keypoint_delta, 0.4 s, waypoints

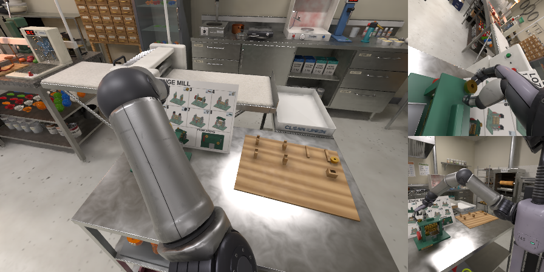R -222 436 579, 0 100 -1, -74 1 67, 37, tips 12 15 104, 20 64 105, 6 64 105, -8 34 56. Base. Head -78 40. Camera 597, 0 64 76, 100 0 0

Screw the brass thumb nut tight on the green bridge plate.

R502499500507501545487499459t500501500i500499500m500499500r500499499 B500500500
